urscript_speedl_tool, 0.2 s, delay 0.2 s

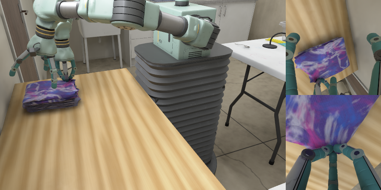R -357 442 957, -1 100 -9, -29 8 95, 4, tips 0 -9 147, 9 3 147, -10 5 146. L -385 335 756, -34 94 -7, -80 -32 -51, 142, tips 0 82 146, 71 -41 147, -71 -41 146. Base. Camera 509, 0 49 87, 100 0 0

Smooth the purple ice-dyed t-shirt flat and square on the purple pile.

speedl(in_tool([0.002, 0.001, 0.005, 0.00, 0.00, 0.00]), a=5) # right
rq_move(255) # right
set_thumb([0.000, 0.000, 0.000]) # right
set_index([0.000, 0.000, 0.000]) # right
set_middle([0.000, 0.000, 0.000]) # right
speedl(in_tool([0.000, 0.000, 0.000, 0.00, 0.00, 0.00]), a=5) # left
rq_move(0) # left
set_thumb([0.000, 0.000, 0.000]) # left
set_index([0.000, 0.000, 0.000]) # left
set_middle([0.000, 0.000, 0.000]) # left
set_base([0.000, 0.000, 0.00])
